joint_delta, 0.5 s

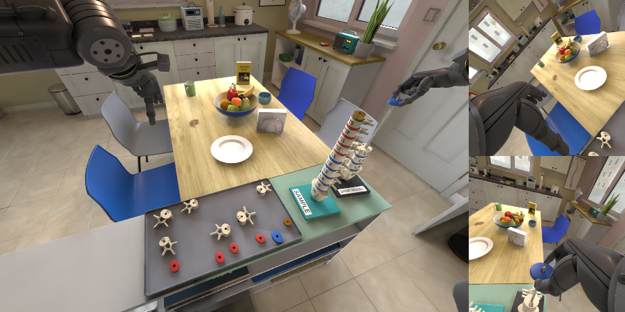R joints 96 65 -71 39 102 -75 -4, 577 -570 399, 10 43 -90, 97 -24 -1, 18, tips 13 18 104, 13 59 105, 5 37 56, -8 35 50, -18 34 46. L joints 132 35 -115 101 90 -67 65, 555 119 435, 0 0 -100, -100 0 0, 81, tips 13 10 103, 18 -89 104, 3 -90 105, -11 -90 102, -24 -88 86. Torso joints 740. Base. Head -8 44. Camera 135 -13 664, 71 -10 -70, -14 -99 0

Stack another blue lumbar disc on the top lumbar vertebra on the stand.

R326540524565579624466485t500505499i500496499m500500499r500500500l500500500 B500500500 E500500
